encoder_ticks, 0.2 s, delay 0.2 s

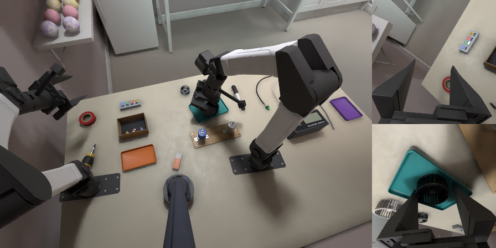R joints 26 4 124 42 81 -39, 313 -178 17, 10 22 -97, -91 41 0, 75. L joints -27 -26 135 34 53 95, 361 303 175, 70 -31 -64, -70 -44 -56, 75. Camera -94 -10 628, 49 -7 -87, -15 -99 0
2342,2092,3458,2520,2969,1602,75,1735,1749,3584,2437,2655,3126,75

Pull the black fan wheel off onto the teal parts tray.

2328,2038,3369,2685,2968,1588,75,1735,1749,3584,2437,2655,3126,75
